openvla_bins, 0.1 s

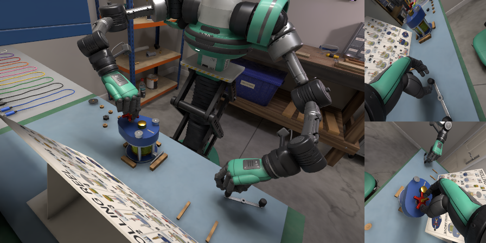R -169 -24 595, -10 80 59, 83 40 -39, 8, tips 13 31 124, 15 63 125, 7 45 63, -10 43 56, -22 42 51. L 144 189 538, -15 80 58, 96 26 -12, 32, tips 15 -23 124, 24 -70 125, 6 -70 125, -10 -40 66, -21 -39 60. Base. Camera 525, 12 -79 -60

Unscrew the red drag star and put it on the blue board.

129 123 124 128 128 128 23 128 127 128 128 129 128 128 128 128 128 128 128 128 128 128 128 128 128 128 128 128 85 128 128 128 128 128 128 128 128 128 128 128 128 128 128 128 128 128 128
